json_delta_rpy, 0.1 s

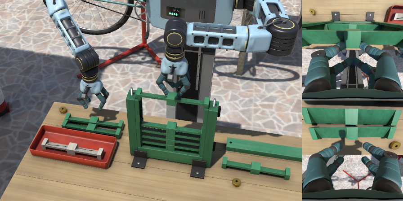R 296 -333 850, 0 0 -100, 2 -100 0, 42, tips 18 -29 131, 19 29 131, -19 29 131, -19 -29 131. L 398 3 1082, 1 0 -100, 1 -100 0, 25, tips 18 20 130, 19 -21 131, -19 -6 125, -19 5 125. Base. Camera 1379 158 1987, -70 -17 -69, -22 98 -2

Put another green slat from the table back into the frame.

{"right": {"position": {"x": 0.0, "y": 1.0, "z": -12.2}, "grip": 0.37}, "left": {"position": {"x": 0.1, "y": -0.1, "z": -17.4}, "grip": 0.09}}
